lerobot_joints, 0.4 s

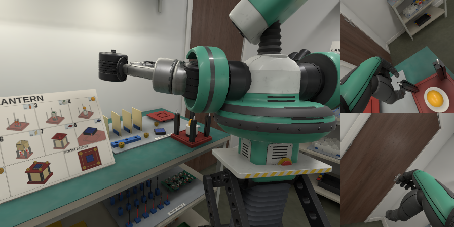R joints 68 95 -47 120 -133 35 -128, 568 -381 331, 64 -1 -77, 77 0 64, 71, tips 15 4 125, 21 90 125, 4 90 125, -12 90 122, -27 91 109. L joints 109 65 -101 124 93 -49 3, 438 109 148, -2 -2 -100, -55 83 -1, 19, tips 15 -23 124, 15 -71 126, 6 -44 73, -10 -40 65, -21 -39 60. Torso joints 222. Base. Camera -500 393 416, 94 -17 -30, -16 -99 4
{"right_j1.pos": 67.9, "right_j2.pos": 95.1, "right_j3.pos": -47.4, "right_j4.pos": 120.2, "right_j5.pos": -132.9, "right_j6.pos": 34.8, "right_j7.pos": -128.0, "right_grip.pos": 74, "right_thumb_x.pos": 15.0, "right_thumb_y.pos": 3.6, "right_thumb_z.pos": 124.6, "right_index_x.pos": 20.9, "right_index_y.pos": 89.9, "right_index_z.pos": 125.5, "right_middle_x.pos": 4.0, "right_middle_y.pos": 90.4, "right_middle_z.pos": 125.2, "right_ring_x.pos": -12.4, "right_ring_y.pos": 90.4, "right_ring_z.pos": 122.0, "right_little_x.pos": -27.4, "right_little_y.pos": 91.1, "right_little_z.pos": 108.5, "left_j1.pos": 109.2, "left_j2.pos": 64.9, "left_j3.pos": -100.8, "left_j4.pos": 124.2, "left_j5.pos": 92.9, "left_j6.pos": -49.1, "left_j7.pos": 2.7, "left_grip.pos": 20, "left_thumb_x.pos": 14.9, "left_thumb_y.pos": -23.3, "left_thumb_z.pos": 124.2, "left_index_x.pos": 15.3, "left_index_y.pos": -71.0, "left_index_z.pos": 125.7, "left_middle_x.pos": 6.5, "left_middle_y.pos": -44.0, "left_middle_z.pos": 72.9, "left_ring_x.pos": -9.6, "left_ring_y.pos": -39.7, "left_ring_z.pos": 65.3, "left_little_x.pos": -21.4, "left_little_y.pos": -38.8, "left_little_z.pos": 59.5, "t1.pos": 222.3, "forward.pos": 0.0, "left.pos": 0.0, "turn_left.pos": 0.0}

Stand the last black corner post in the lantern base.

{"right_j1.pos": 67.7, "right_j2.pos": 95.0, "right_j3.pos": -47.7, "right_j4.pos": 120.1, "right_j5.pos": -133.5, "right_j6.pos": 34.6, "right_j7.pos": -127.6, "right_grip.pos": 74, "right_thumb_x.pos": 15.5, "right_thumb_y.pos": 4.6, "right_thumb_z.pos": 124.3, "right_index_x.pos": 20.9, "right_index_y.pos": 90.1, "right_index_z.pos": 125.5, "right_middle_x.pos": 4.0, "right_middle_y.pos": 90.5, "right_middle_z.pos": 125.2, "right_ring_x.pos": -12.4, "right_ring_y.pos": 89.7, "right_ring_z.pos": 122.0, "right_little_x.pos": -27.7, "right_little_y.pos": 92.8, "right_little_z.pos": 108.3, "left_j1.pos": 112.5, "left_j2.pos": 64.4, "left_j3.pos": -100.3, "left_j4.pos": 134.4, "left_j5.pos": 90.9, "left_j6.pos": -50.5, "left_j7.pos": 10.0, "left_grip.pos": 20, "left_thumb_x.pos": 15.0, "left_thumb_y.pos": -23.2, "left_thumb_z.pos": 124.2, "left_index_x.pos": 15.2, "left_index_y.pos": -71.2, "left_index_z.pos": 125.6, "left_middle_x.pos": 6.5, "left_middle_y.pos": -44.1, "left_middle_z.pos": 74.4, "left_ring_x.pos": -9.7, "left_ring_y.pos": -40.5, "left_ring_z.pos": 66.0, "left_little_x.pos": -21.2, "left_little_y.pos": -38.7, "left_little_z.pos": 59.6, "t1.pos": 224.5, "forward.pos": 0.0, "left.pos": 0.0, "turn_left.pos": 0.0}
